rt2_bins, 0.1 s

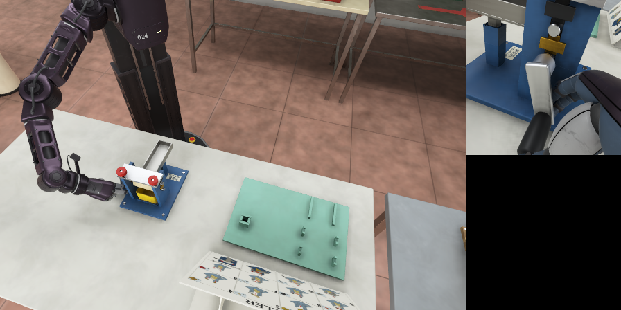R 467 -341 36, -29 40 -87, 79 62 2, 46, tips 13 10 104, 20 69 106, 5 69 106, -8 36 47, -18 35 43. Base. Camera 1070 -298 860, -49 36 -80, 56 83 3

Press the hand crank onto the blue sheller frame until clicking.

0 128 129 127 129 130 128 158 128 128 128 128 128 128 128 128 128 128 128 128 128 128 128 128 128 128
